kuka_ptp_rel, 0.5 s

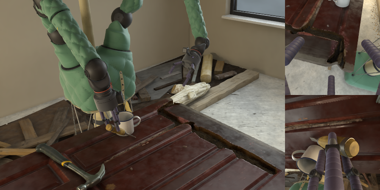R joints 11 27 29 79 -15 41 -24, 571 -247 939, 5 16 -99, 39 -91 -13, 36. L joints 37 27 25 100 47 55 56, 439 223 945, 18 -84 -52, -79 -44 43, 102. Torso joints 289. Camera 1487 -765 1575, -73 52 -44, 61 79 -7

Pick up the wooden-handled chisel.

R: PTP_REL {A1 -8.87, A2 -7.37, A3 -1.25, A4 3.19, A5 -9.23, A6 3.16, A7 -0.15}
R: GRIP(0.3)
L: PTP_REL {A1 1.54, A2 4.89, A3 -0.31, A4 -4.15, A5 -2.13, A6 2.90, A7 -1.45}
